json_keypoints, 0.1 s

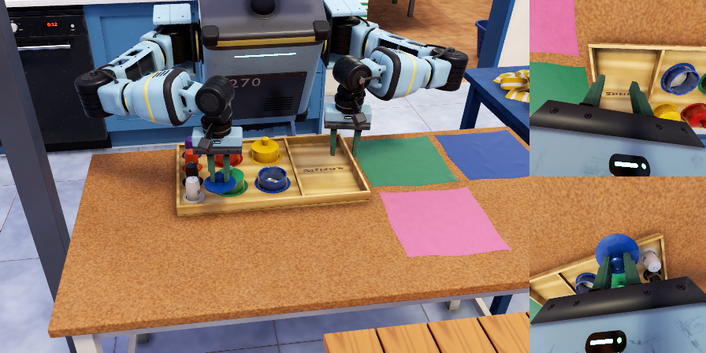R 509 -160 131, 1 0 -100, -13 -99 0, 21. L 445 162 134, 1 -1 -100, -21 -98 1, 44. Base. Camera 1544 -205 838, -81 12 -57, 15 99 0
{"right": {"points": [507.8, -159.2, 251.0, 512.0, -139.2, 131.0, 506.5, -179.8, 131.0]}, "left": {"points": [443.5, 162.9, 253.5, 438.2, 130.7, 133.7, 451.8, 193.3, 133.4]}, "base": [0.0, 0.0, 0.000]}

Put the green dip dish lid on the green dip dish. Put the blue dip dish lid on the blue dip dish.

{"right": {"points": [483.6, -122.4, 251.9, 486.0, -105.4, 131.9, 482.8, -139.7, 131.9]}, "left": {"points": [450.0, 206.2, 253.2, 445.0, 175.0, 133.1, 456.1, 238.1, 133.3]}, "base": [-0.2, -0.1, 0.000]}
